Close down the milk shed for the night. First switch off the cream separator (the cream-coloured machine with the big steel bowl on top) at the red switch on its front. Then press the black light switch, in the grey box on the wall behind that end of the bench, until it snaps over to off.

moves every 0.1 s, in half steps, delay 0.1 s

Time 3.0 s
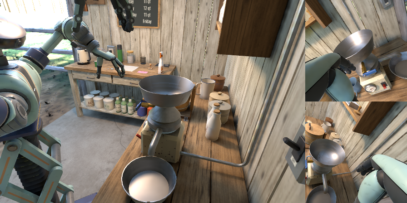C527 R473509363501600499589500546096t515488623i521606624m504606625r487607622e408515303 L454574451512599494402513515096t515512623i521394624m504394625r487393622e372526523

L503614514497524490500e521586546
L505612512497524490500
L505612510497524488500
L508614507497524486500
L510614503497524486500
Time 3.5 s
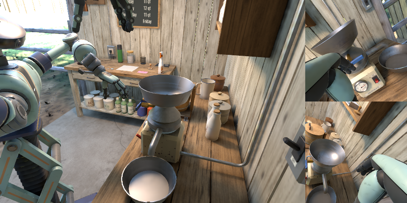C527 R473509363501600499589500546096t515488623i521606624m504606625r487607622e408515303 L456601454519597489409522534096t515512623i521394624m504394625r487393622e375543532

L512612501497522486500
L514610497497522484500
L517606493497522482500e516598503
L519598489497520482500
L519580485497518486500
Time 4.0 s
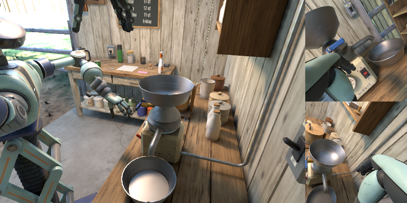C527 R473509363501600499589500546096t515488623i521606624m504606625r487607622e408515303 L461630454530594482422535551096t515512623i521394624m504394625r487393622e377570538

L515560485497514488500e513572487
L511536489499508492500e509554489
L502516494e509526491
Le511500493
hold
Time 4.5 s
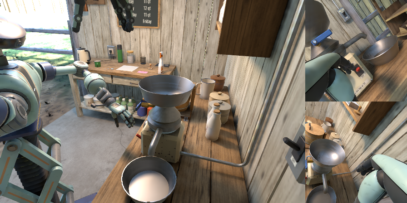C527 R473509363501600499589500546096t515488623i521606624m504606625r487607622e408515303 L465641452535591478429541557096t515512623i521394624m504394625r487393622e378587536

hold
hold
hold
L494498496
hold
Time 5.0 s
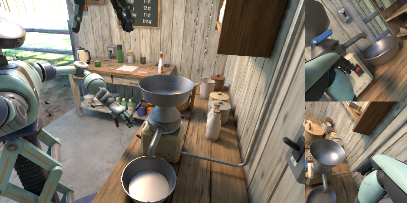C527 R473509363501600499589500546096t515488623i521606624m504606625r487607622e408515303 L465641452535591478429541557096t515512623i521394624m504394625r487393622e378587536

hold
L498500494
L512498473
L526496452e547514465
L530502446
